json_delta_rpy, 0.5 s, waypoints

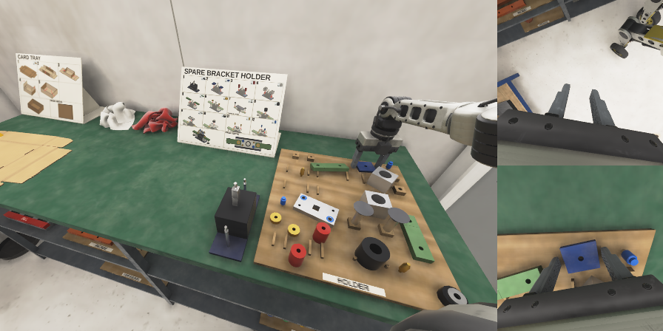R 461 -591 825, 0 0 -100, -41 -91 0, 72. L 291 435 978, 0 0 -100, -92 -40 0, 36. Base. Head -20 40. Camera 120 -29 1256, 72 -26 -65, -34 -94 0

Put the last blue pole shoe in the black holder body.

{"right": {"position": {"x": -0.7, "y": -1.9, "z": 6.0}, "rotation": {"roll": 0.0, "pitch": 0.0, "yaw": -0.5}, "grip": 0.43}, "left": {"position": {"x": 0.2, "y": 0.9, "z": 0.3}}}
